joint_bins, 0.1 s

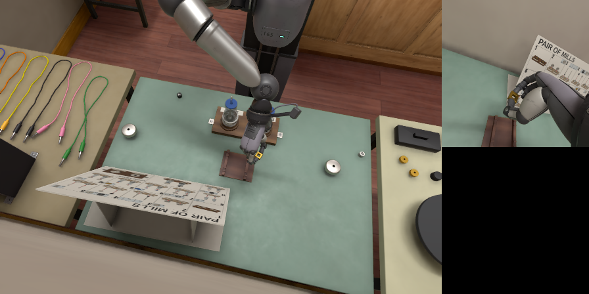R joints 123 23 55 109 66 57 -54, 539 21 204, 14 31 -94, 92 -40 1, 7, tips 15 25 91, 15 50 92, 5 37 55, -8 31 50. Torso joints 808. Base. Camera 836 -34 897, -40 -7 -91, -21 98 2

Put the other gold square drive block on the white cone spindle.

127 128 128 127 128 128 127 0 128 128 128 128 128 128 128 128 128 128 128 128 128 111 116 128
